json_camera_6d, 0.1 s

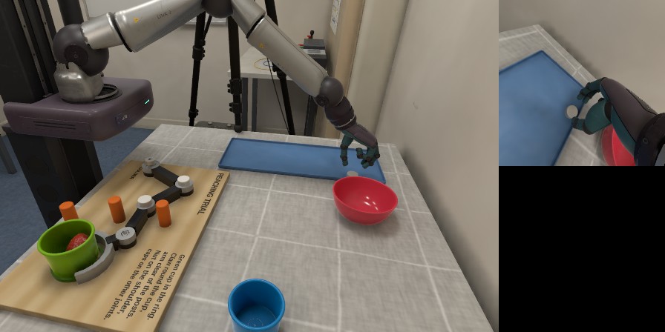R 307 -11 875, -2 85 52, 100 4 -2, 39, tips 15 20 124, 24 74 126, 7 74 125, -10 40 66, -21 39 60. Base. Camera 498, 1 -85 -52
{"arm": {"position": [0.307, -0.011, 0.875], "rotation": [0.039, -0.520, 0.854, 0.999, 0.038, -0.023], "gripper": 0.039, "thumb": [0.015, 0.020, 0.124], "index": [0.024, 0.074, 0.126], "middle": [0.007, 0.074, 0.125], "ring": [-0.010, 0.040, 0.066], "little": [-0.021, 0.039, 0.060]}, "base": [0.000, 0.000, 0.000]}

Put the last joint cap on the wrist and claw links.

{"arm": {"position": [0.307, -0.006, 0.878], "rotation": [0.037, -0.521, 0.853, 0.999, 0.037, -0.021], "gripper": 0.039, "thumb": [0.015, 0.020, 0.125], "index": [0.024, 0.074, 0.126], "middle": [0.007, 0.074, 0.125], "ring": [-0.010, 0.040, 0.066], "little": [-0.021, 0.039, 0.060]}, "base": [0.000, 0.000, 0.000]}
